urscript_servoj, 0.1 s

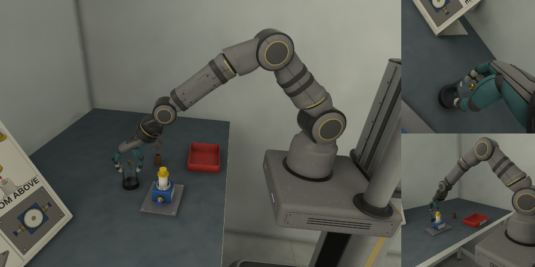R joints -10 36 -4 94 1 13 3, 601 78 912, 0 0 -100, 100 8 0, 38, tips 13 15 104, 18 66 105, 3 66 105. Torso joints 560. Base. Camera 362 699 1371, 5 -89 -46, -100 -8 5
servoj([-0.1789, 0.6247, -0.0656, 1.6445, 0.0128, 0.2284, 0.0516])
rq_move(134)
set_thumb([0.013, 0.015, 0.104])
set_index([0.018, 0.066, 0.105])
set_middle([0.003, 0.066, 0.105])
set_torso([0.560])
set_base([0.000, 0.000, 0.0000])

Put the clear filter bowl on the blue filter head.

servoj([-0.1785, 0.6260, -0.0658, 1.6433, 0.0126, 0.2283, 0.0520])
rq_move(182)
set_thumb([0.015, 0.039, 0.098])
set_index([0.017, 0.048, 0.101])
set_middle([0.003, 0.057, 0.103])
